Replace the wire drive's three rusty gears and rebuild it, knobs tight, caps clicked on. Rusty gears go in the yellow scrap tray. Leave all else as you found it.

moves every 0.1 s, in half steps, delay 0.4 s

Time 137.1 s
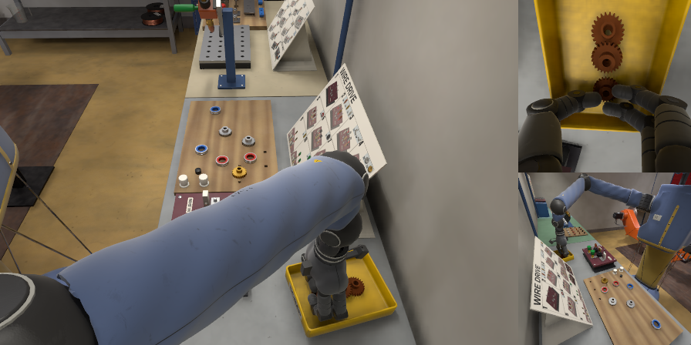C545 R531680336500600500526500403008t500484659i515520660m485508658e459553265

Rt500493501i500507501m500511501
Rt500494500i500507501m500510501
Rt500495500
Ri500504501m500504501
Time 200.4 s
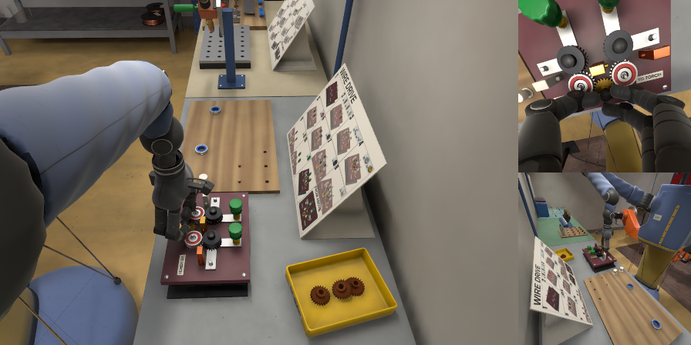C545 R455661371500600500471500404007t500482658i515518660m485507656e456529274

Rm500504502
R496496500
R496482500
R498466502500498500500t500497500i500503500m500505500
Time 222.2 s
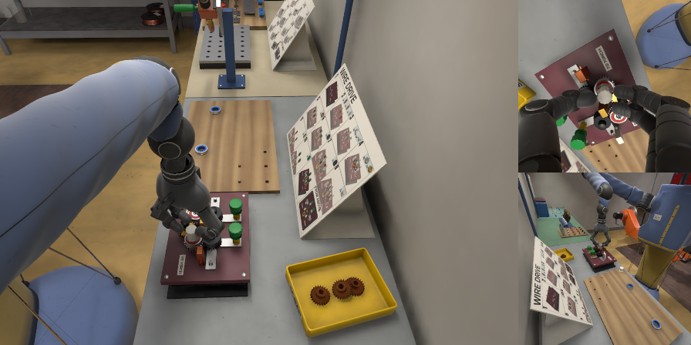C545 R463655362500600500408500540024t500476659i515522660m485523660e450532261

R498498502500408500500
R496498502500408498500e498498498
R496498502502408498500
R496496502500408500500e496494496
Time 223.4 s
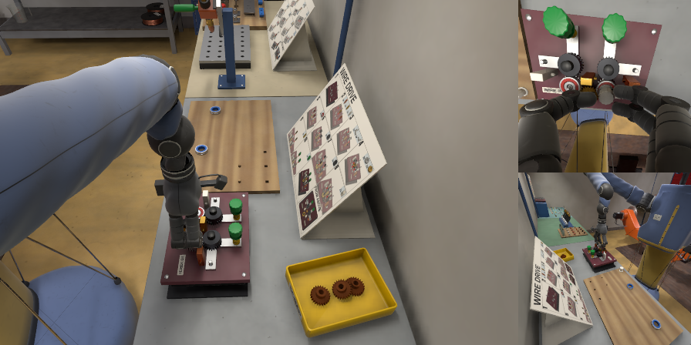C545 R462655362500600500515500401024t500476659i515522660m485523660e449527264

R496498500500408500500
R498498500500412500500t500505500i500495500m500495500e498498500
R498498502500444500500t500503500i500496500m500495500
R496498500500480500500t500501499i500499499m500498499
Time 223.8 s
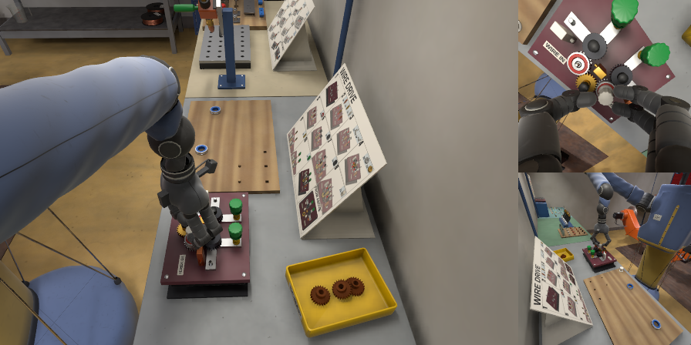C545 R462654362500600500576500435023t500476659i515522660m485523660e449525264

R498498500t500501498i500499499
Rt500503498i500498499m500495498
Rt500504498i500497499m500495498
hold
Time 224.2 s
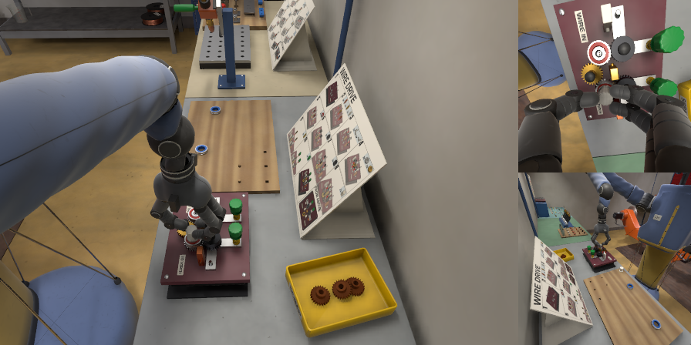C545 R462654362500600500598500481014t500481659i515516660m485518661e448524265

R496498502500518498500
R496498502500556500500t500505498m500495497
R498498502500582500500i500497499m500494497e501510494
R498498502500592500500t500505498m500493497
R498498502500594500500t500506498i500496499e501510494
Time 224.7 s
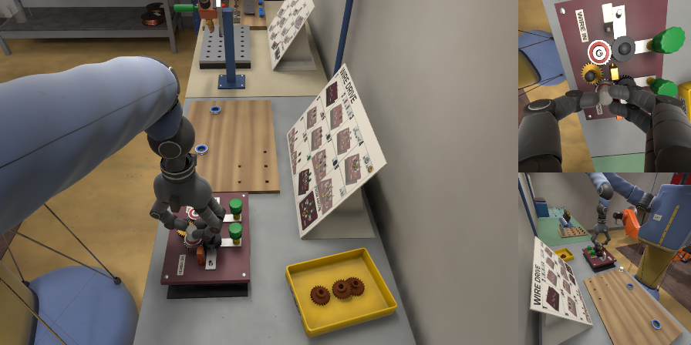C545 R462655362499600500598501482013t500481658i515515659m485518660e448524265

R498498502500592500500i500495498m500492496
R496498502498592500500t500507497m500491496
R496498502498592500500i500494497m500490495e504512496
R496498502500592500500
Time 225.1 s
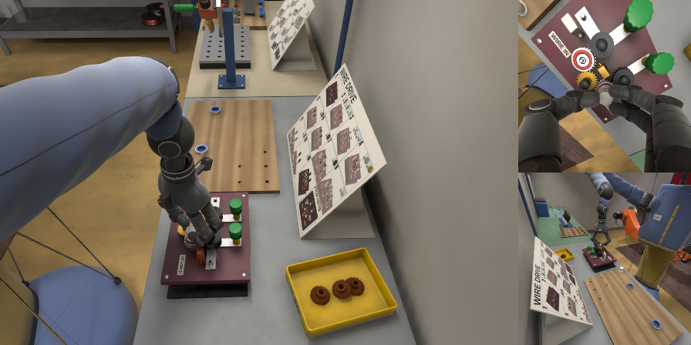C545 R462654362500600500574500433013t500481658i515515659m485518661e449525264

R496498502500592500500t500508496i500493496e499510494
R496498502500592500500m500489494
R494498503498592500500t500509496i500492496e504512496
R494498503498592500500m500488494e504510498
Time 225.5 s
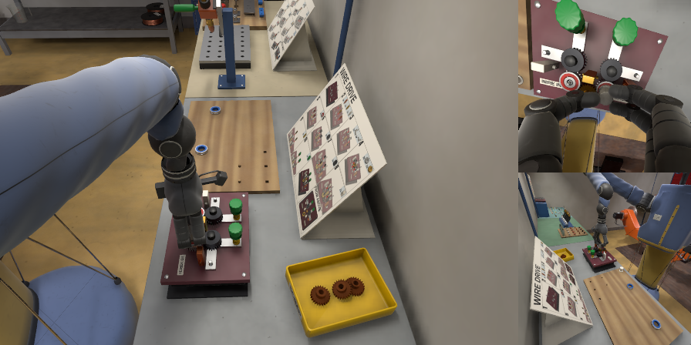C545 R463654362500600500513500401012t500482658i515515660m485518661e449527263

R494498505500592500500
R494498505500592500500e501512494
R494498505500592500500
R494498505498592500500e502508498
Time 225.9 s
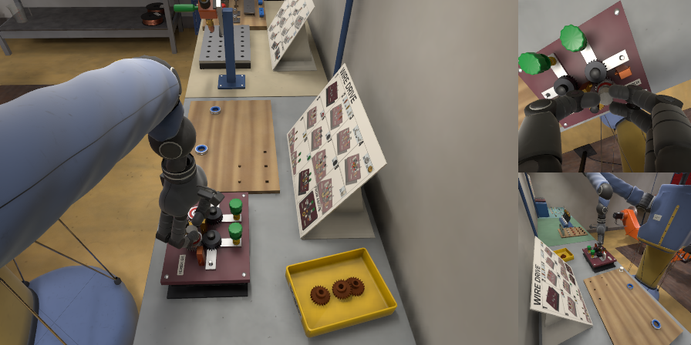C545 R463654362500600500445500417012t500482658i515515660m485518661e449529262

R494498505498592500500
R497498506500592500500e502510496
R497498506500592500500t500508496i500493496m500489494
R497498506500592500500e502510496
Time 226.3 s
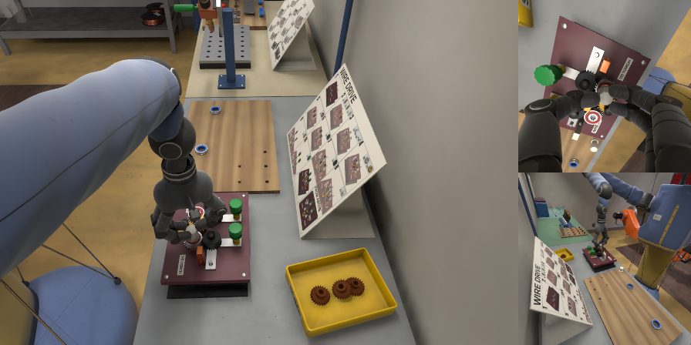C545 R463654361500600500404500473012t500482658i515515660m485518661e450530261

R497498506500592500500m500490494
R497498506500592500500e502510496
R498498504500592500500
R498498504500592500500e500508496
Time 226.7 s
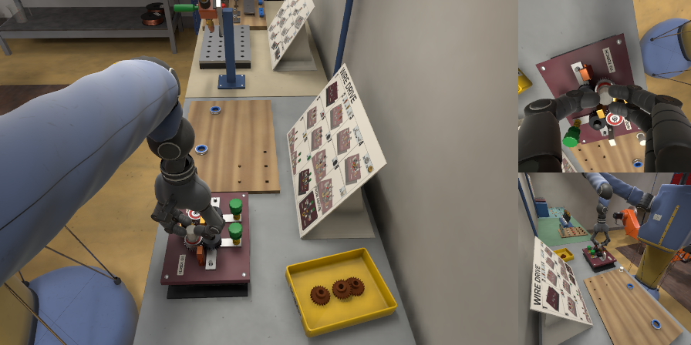C545 R463654361500600500409500542012t500481658i515514660m485518661e450532261

R498498504500594500500
R498498504500592500500
R498498504500592500500e501512494
R498498504500592500500
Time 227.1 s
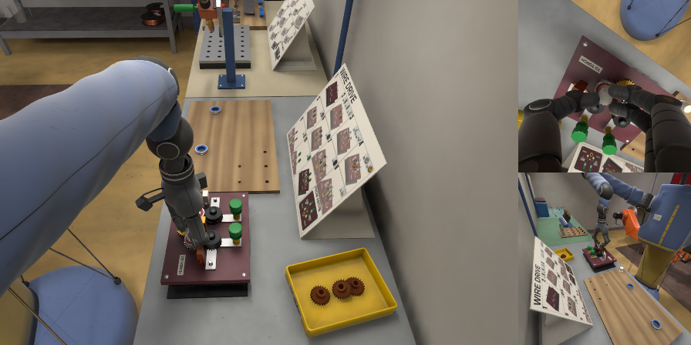C545 R462654361500600500458500591012t500481658i515514660m485518661e450533261

R498498504500592500500e499508492
R498498504500592500500t500504498i500497498m500495497
R498498502500592500500t500501500i500499500m500499500e499510492
R498498502500582500500t500498500i500502500m500502500
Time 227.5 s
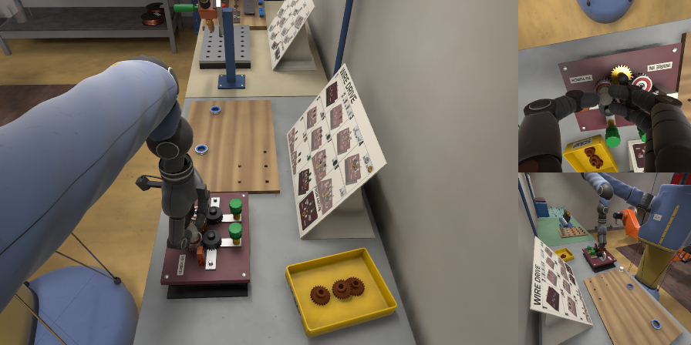C545 R462654362500600500528500596012t500481658i515514660m485518661e451534261

R498498502500546500500t500497500i500503500m500503500
Rt500495500i500505500m500505500
Rt500496500i500505500
R496498500500500500500t500498500i500505500m500503499
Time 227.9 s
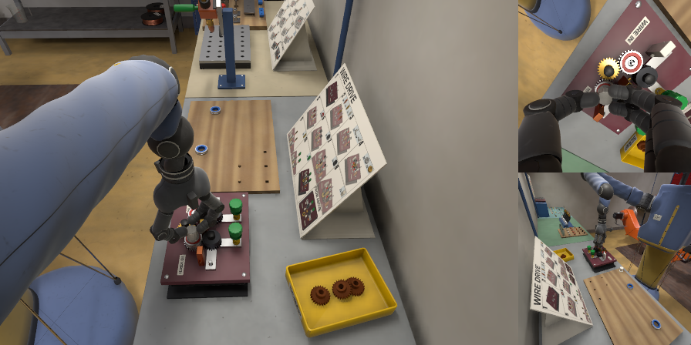C545 R462654362500600500584500555013t500481658i515514660m485518661e451535260

Rm500501499
R498496502500488500500m500500499
R498496502500452500500e498498496
R498498500500422500500i500501500
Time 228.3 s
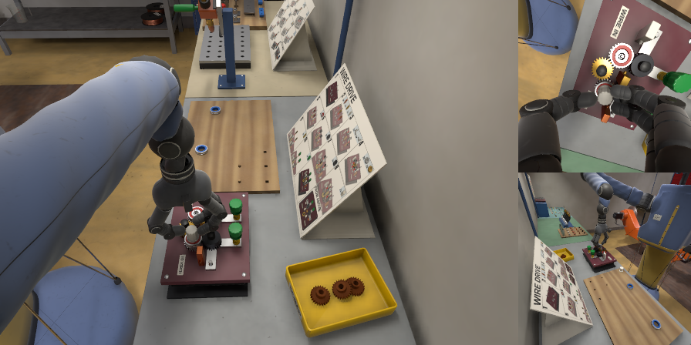C545 R462655362500600500593500537021t500476658i515519660m485522661e451536260

R498498500500410500500e498498496
R498498500500408500500
R498496500500408498500e495494494
R498496502502406500500
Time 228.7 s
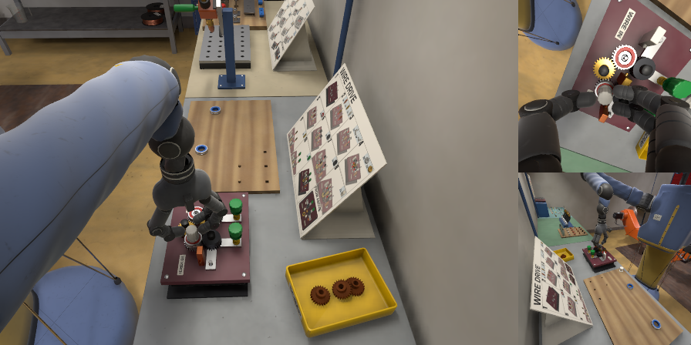C545 R462655362499600500586500551024t500476658i515522660m485523660e451536260

R498496502500406500500e498496498
R500498502500408500500
R500498502500408500500e498496498
R498498500500408500500
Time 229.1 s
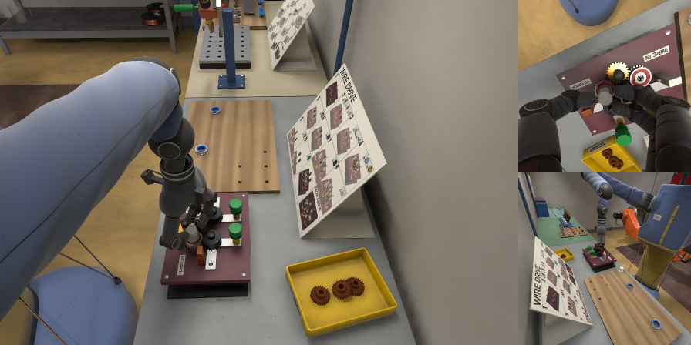C545 R462655362500600500533500594024t500476658i515522660m485523660e451534260

R498496502500408498500e498498498
R498496502500408500500
R498498502500408500500e498496498
R498498502502408500500
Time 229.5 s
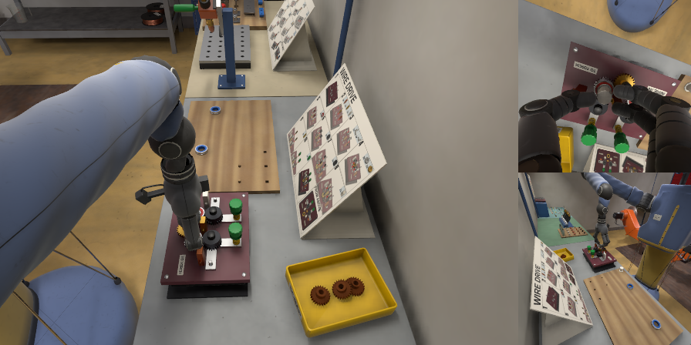C545 R462655362500600500463500593024t500476658i515522660m485523660e450533261

R498496502500408500500e498496498
R498498502500408500500
R498498504500408498500e498496498
R498498502502410498500
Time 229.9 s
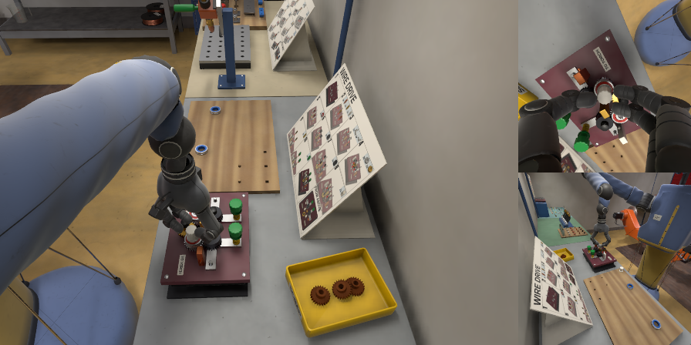C545 R463655362500600500411500546024t500476658i515522660m485523660e450532262

R496496502500408500500e498496496
R496496502500408500500
R498496502500408500500e498496498
R498498502500408500500
